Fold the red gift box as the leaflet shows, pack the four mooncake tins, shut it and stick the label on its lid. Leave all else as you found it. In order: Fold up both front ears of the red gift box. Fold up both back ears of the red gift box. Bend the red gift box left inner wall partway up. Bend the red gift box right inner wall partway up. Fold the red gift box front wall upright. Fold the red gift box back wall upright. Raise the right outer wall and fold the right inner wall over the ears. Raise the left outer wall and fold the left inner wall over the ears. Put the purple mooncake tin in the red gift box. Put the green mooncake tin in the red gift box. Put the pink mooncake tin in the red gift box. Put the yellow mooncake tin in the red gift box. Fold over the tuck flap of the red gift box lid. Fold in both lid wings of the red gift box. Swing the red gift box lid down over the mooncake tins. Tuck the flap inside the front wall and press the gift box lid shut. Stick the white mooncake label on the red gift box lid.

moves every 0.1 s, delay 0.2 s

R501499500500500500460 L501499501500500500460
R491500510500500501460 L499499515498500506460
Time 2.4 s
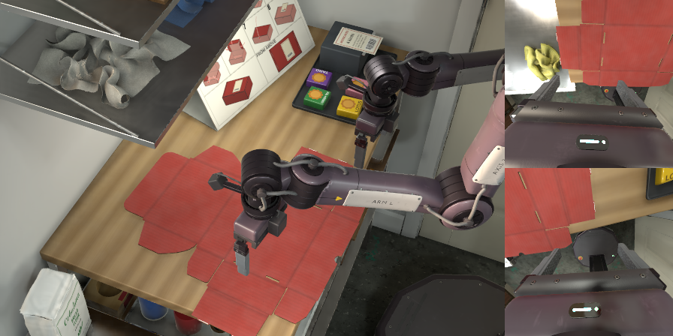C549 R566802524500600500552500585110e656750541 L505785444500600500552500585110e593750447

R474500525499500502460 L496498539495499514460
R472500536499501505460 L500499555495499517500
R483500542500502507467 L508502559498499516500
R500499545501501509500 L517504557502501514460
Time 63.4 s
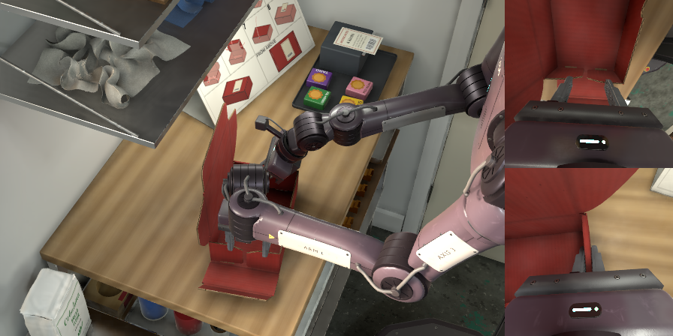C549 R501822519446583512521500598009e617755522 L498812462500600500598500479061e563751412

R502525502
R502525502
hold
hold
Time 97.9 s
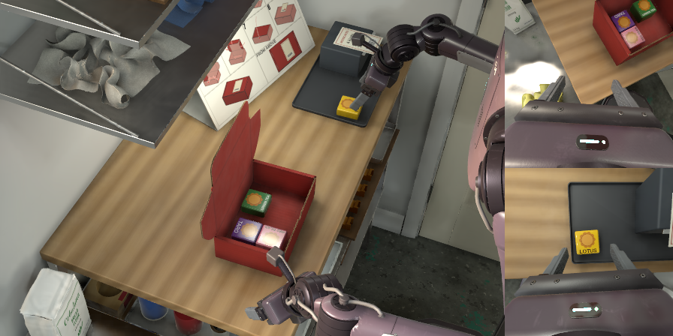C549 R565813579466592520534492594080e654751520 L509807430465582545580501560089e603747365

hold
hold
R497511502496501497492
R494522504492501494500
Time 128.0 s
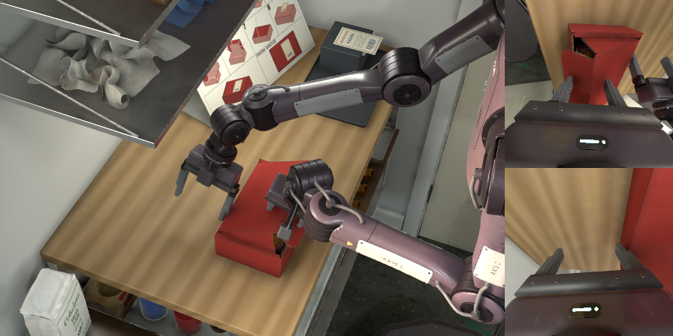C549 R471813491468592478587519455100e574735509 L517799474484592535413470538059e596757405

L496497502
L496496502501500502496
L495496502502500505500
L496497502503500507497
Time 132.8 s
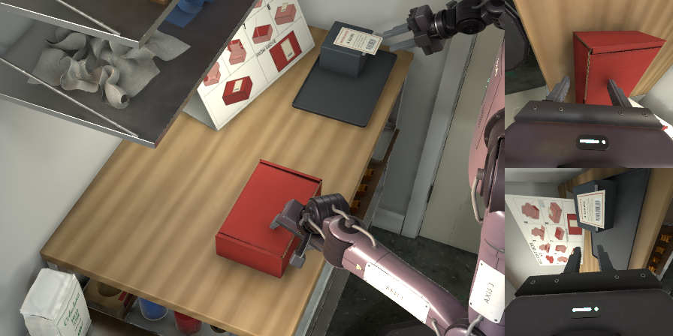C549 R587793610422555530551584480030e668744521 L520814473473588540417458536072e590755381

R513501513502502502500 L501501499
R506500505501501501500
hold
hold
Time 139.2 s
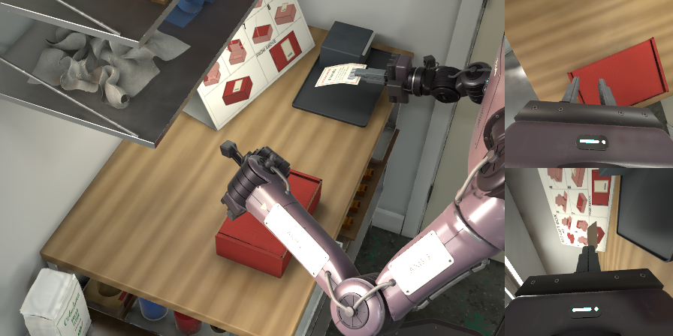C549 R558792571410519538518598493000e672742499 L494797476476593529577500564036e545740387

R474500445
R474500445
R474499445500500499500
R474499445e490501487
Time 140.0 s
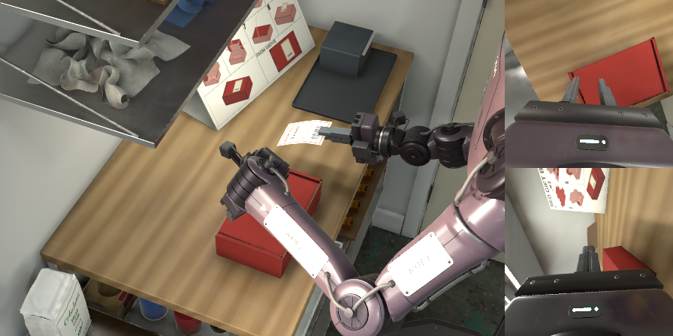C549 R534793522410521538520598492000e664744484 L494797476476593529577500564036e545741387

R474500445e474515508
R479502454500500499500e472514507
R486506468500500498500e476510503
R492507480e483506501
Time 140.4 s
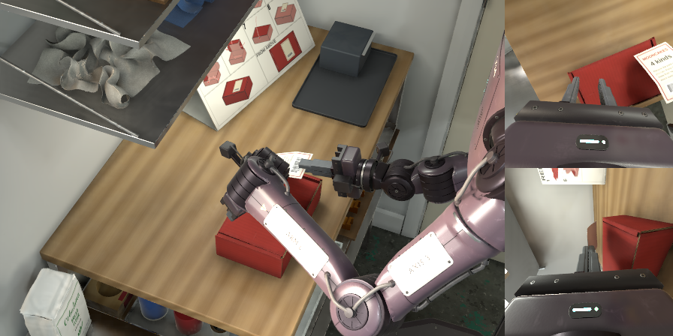C549 R524793501410522537520598492000e657748486 L494797476476593529577500564036e545741387

R496504489499500499500e489504502
R499501496e494503502
hold
R501499500
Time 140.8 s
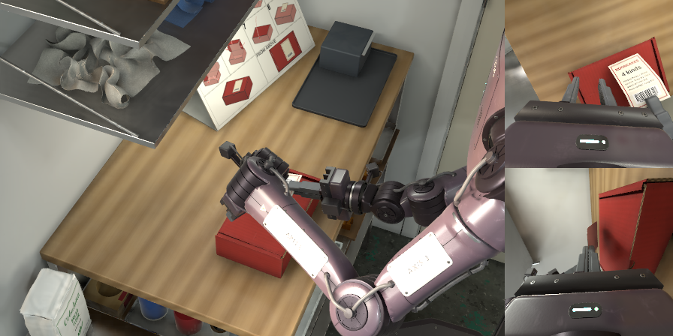C549 R519795490410524537523597491000e649751487 L494797476476593529577500564036e545740387

hold
hold
hold
hold
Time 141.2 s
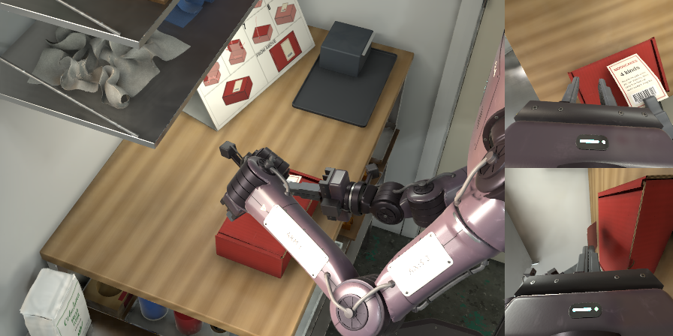C549 R519795490410524537523597491000e649751487 L494797476476593529577500564036e545741387

R502500502
hold
hold
R501499501
hold
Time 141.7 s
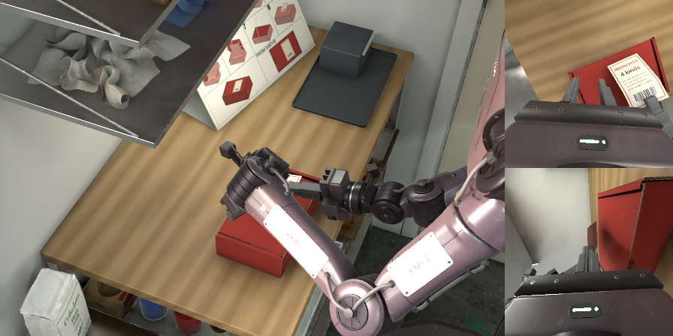C549 R519795491410524537523597491000e649751487 L494797476476593529577500564036e545741387

R501500501 L502499502
R500507502 L505503510
R500514503 L508507519
R502515502 L509510524
R505514500499500499500 L510510525
R507513498499500498500 L510509524
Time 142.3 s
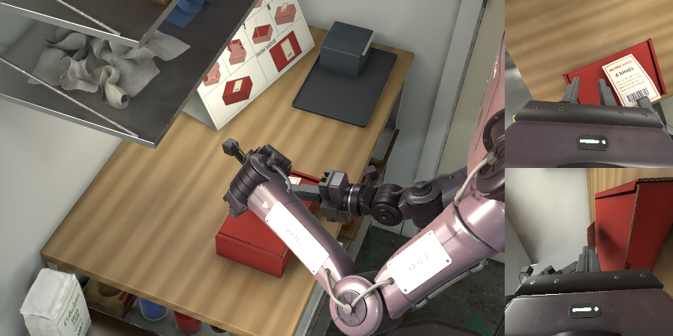C549 R519799491410524537523597491000e647752487 L496799481476593529577500564036e546741392

R507513498499500497500 L510509524
R504508498 L511510525
R502502499 L511511525
L509512518e498498514
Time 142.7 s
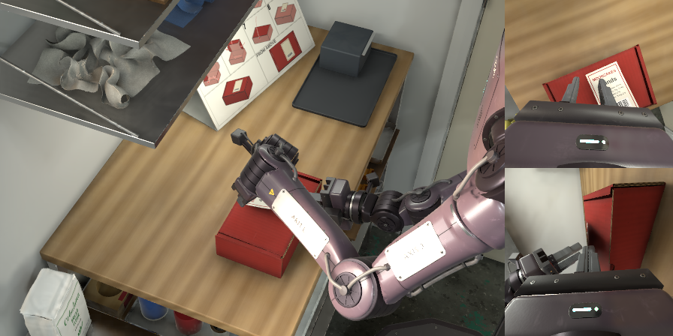C549 R521805491411528537526596490000e647752486 L500804492476593529577500564036e546742400

R501500501500500500513 L505512509
L502508503
R501499499
L502502499
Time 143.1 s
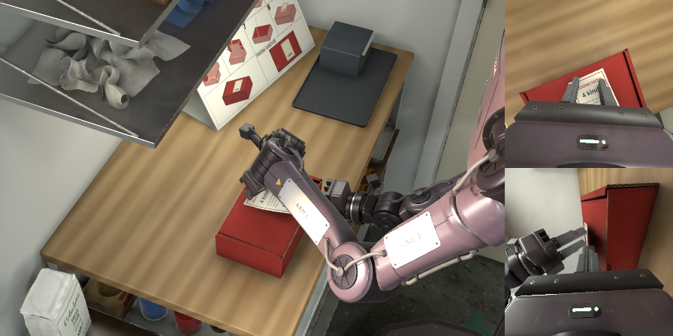C549 R521806491411528537526596490000e647752486 L502809499476593529577500564036e546742404

hold
hold
R501499501
hold
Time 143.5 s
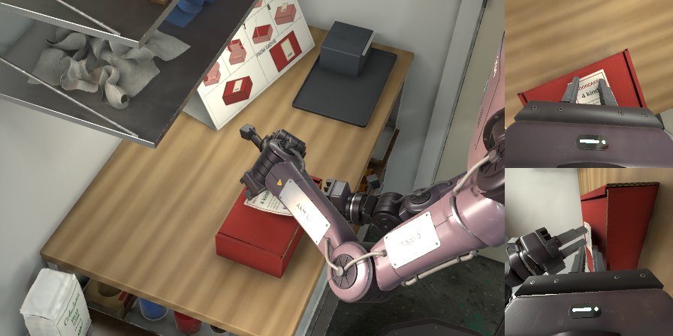C549 R521806490411528537526596490013e647752486 L502809499476592529577500564036e546742404

R502499500
R512497495
R524495493500500500517
R529493509498500496500 L505498498
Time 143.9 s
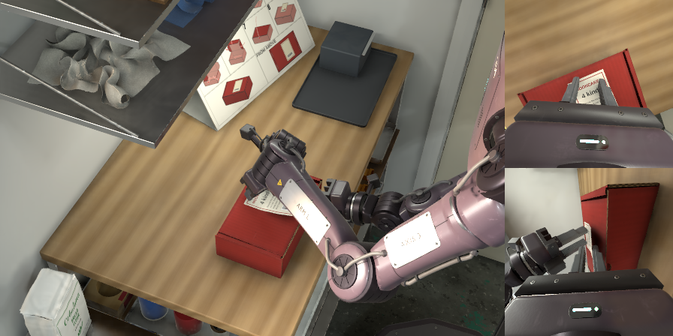C549 R522805490411528537526596490013e649751486 L502809499476592529577500564036e546742404

R529491530496500490500e532492522 L508495496
R528489540495500488500 L512493496
R528489541494500488500 L516495495
R529489541495500488500 L516499494
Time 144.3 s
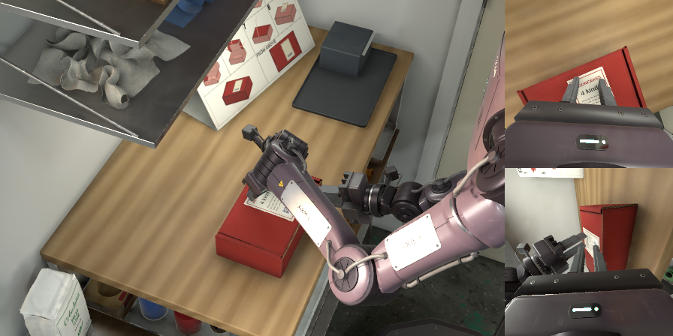C549 R534802497414538535535592486029e663747493 L504808498476593529577500564036e547743402

R529489540495500487500 L514502493
R528489540495500487500 L510505495
R526490538495500488500 L504506498
R517494525497500493500e511491519 L505500498
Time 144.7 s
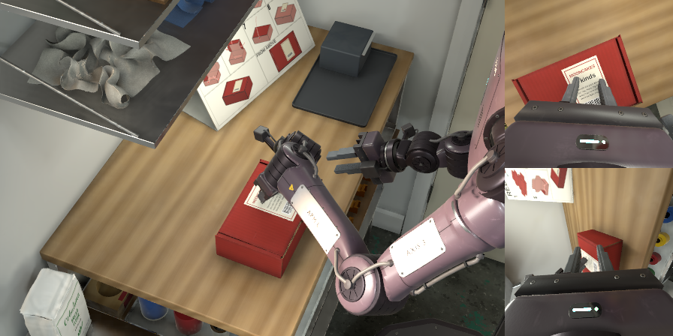C549 R546797515424557531552582479030e674740504 L511808495476593529577500564036e549744398

Re503498509 L511492496
R501499500 L519493491
L524498488
L518504491
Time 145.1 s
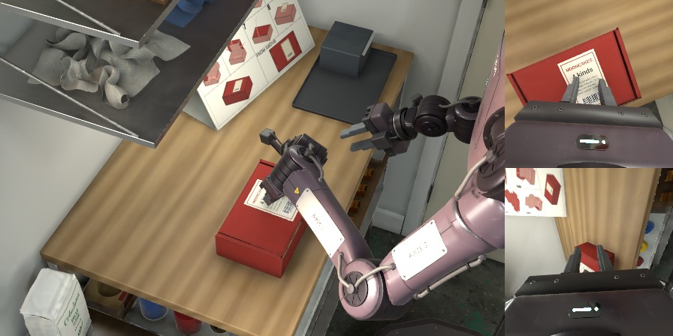C549 R552796524429564528560577476030e678738509 L514808495476593529577500564036e551746395

L507507496
L501496497500499500500
L499480493501498500500e502500494
L498474476504495499500e506499477
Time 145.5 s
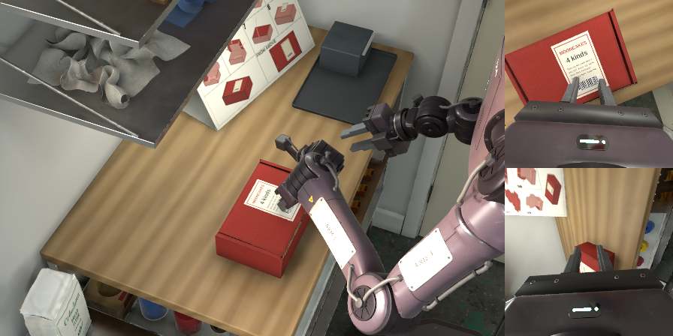C549 R552795524429564529559577476030e678738509 L520809491476593529577500564036e553747392

L495476458507492498500
L495478449508491498500
L494479449508491498500
L494481454507491498500
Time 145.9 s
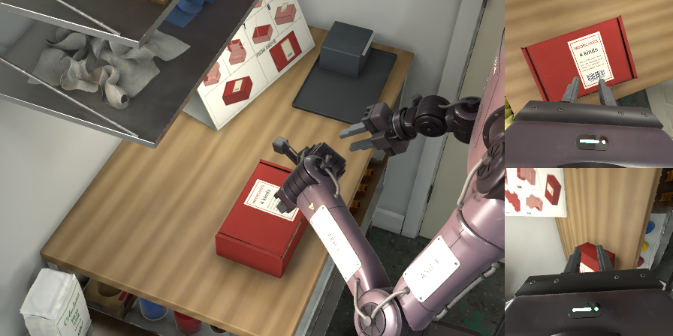C549 R552795524429564529559577476030e678738509 L519799479475591534571494570036e558745377

L495483461506492499500
L497488473505494499500
L498493485503497499500
L500497493
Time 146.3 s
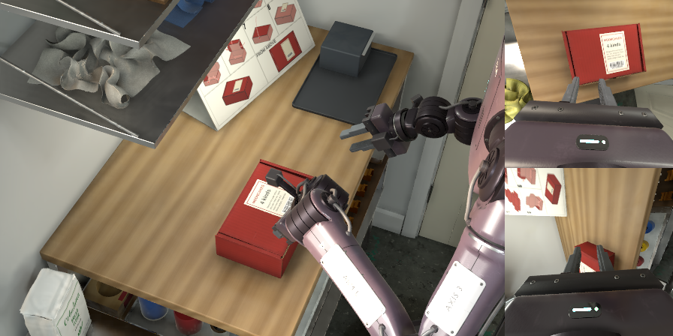C549 R552795524429564529559577476030e677738509 L516791459472587540561485578036e564739359

hold
L501500500
hold
hold
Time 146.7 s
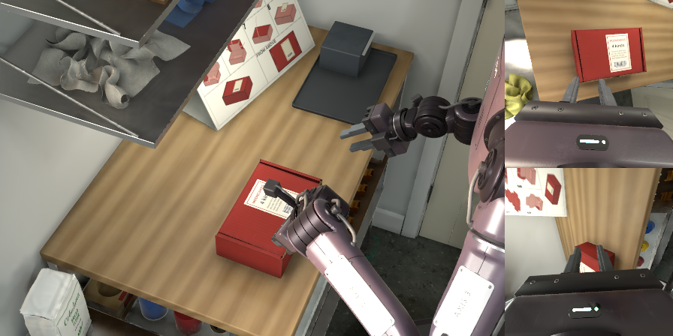C549 R552795524429564529559577476030e677738509 L516790457472587541560482578036e564738358

L501499500
hold
hold
hold
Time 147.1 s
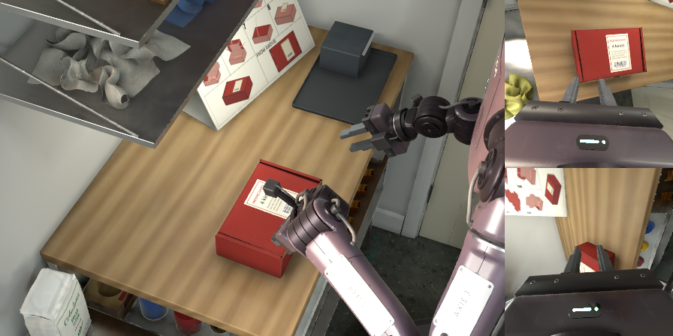C549 R552795524429564529559577476030e677738509 L516789457472587541560483578036e564738358

hold
hold
hold
hold
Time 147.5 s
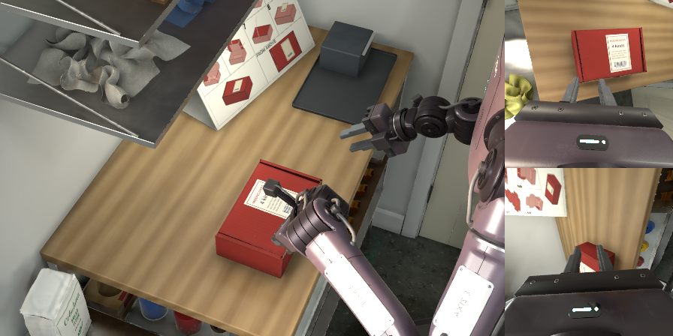C549 R552795524429564529559577476030e677738509 L516789457472587541560483578036e564738358

done
